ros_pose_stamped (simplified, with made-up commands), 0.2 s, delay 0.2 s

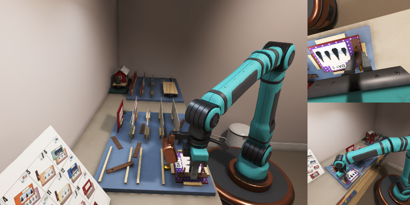R 458 -535 56, 0 0 -100, 100 -9 0, 19. Base. Camera 969 -741 532, -92 10 -38, 9 99 5
pose: {position: {x: 0.4581, y: -0.5348, z: 0.0556}, orientation: {x: -0.738, y: -0.675, z: -0.001, w: 0.001}}
gripper: {position: 0.0192}
base: {forward: 0.0000, left: 0.0000, turn_left: 0.000}

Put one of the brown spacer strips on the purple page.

pose: {position: {x: 0.4580, y: -0.5343, z: 0.0381}, orientation: {x: -0.738, y: -0.675, z: -0.001, w: 0.001}}
gripper: {position: 0.0142}
base: {forward: -0.0001, left: -0.0001, turn_left: 0.000}
